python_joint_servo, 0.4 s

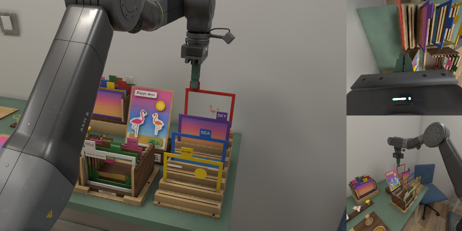R joints 8 50 35 0 95 84, 706 -161 250, 0 0 -100, -100 5 0, 2. Torso joints 398. Camera -144 -274 518, 90 18 -40, 22 -97 4
arm.servo_j([0.147, 0.871, 0.612, 0.002, 1.655, 1.469])
arm.gripper.move(0.002)
torso.move(0.398)

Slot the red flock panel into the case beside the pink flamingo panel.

arm.servo_j([0.145, 0.839, 0.413, 0.002, 1.887, 1.472])
arm.gripper.move(0.000)
